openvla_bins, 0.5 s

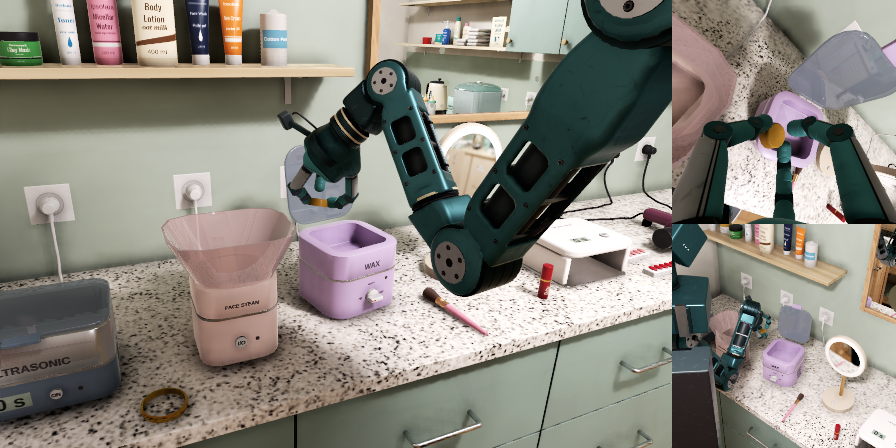R -29 -54 874, -22 51 83, 85 -32 42, 25, tips 0 -24 152, 11 7 148, -21 12 152. Camera 1362, 2 -94 -35

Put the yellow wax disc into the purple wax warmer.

165 147 196 80 143 104 17 128 128 128 128 128 128 128 127 128
